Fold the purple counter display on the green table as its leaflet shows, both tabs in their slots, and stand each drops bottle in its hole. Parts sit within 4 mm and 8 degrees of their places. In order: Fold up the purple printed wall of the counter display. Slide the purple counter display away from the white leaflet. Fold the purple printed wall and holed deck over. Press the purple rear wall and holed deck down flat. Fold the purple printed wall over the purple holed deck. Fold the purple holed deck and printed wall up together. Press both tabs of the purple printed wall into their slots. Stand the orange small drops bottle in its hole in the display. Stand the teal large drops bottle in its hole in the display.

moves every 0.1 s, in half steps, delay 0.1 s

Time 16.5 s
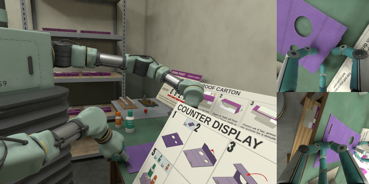C513 R489602398538581545587452512000t500494645i508504645m495504644e431550311 L552600423489599496518506598045t500533634i522487641m471484633e504518464

Rt500502499m505496497
hold
Rt500502497
Rt500504497
Rt500506497m505496497 L487498494500500500500
Rt500508497m507494495 L485496491501500496500i507496504
Rt500510497m511491492 L483492491501500492500i508496504
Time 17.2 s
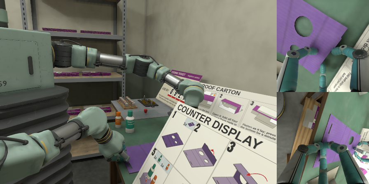C513 R489602398538581545587452512000t500493645i507504645m495504644e431550311 L552600423489599496518506598045t500533634i522487641m471484633e504518464

Rt500511496m507494495 L481492492504500491500i509496504
Rt500512496m505495496 L481492492504500489500i508496504
Rt500511496m505495496 L479494492506500489500i506497504
Rt500510496m505495497 L477494490504498487500
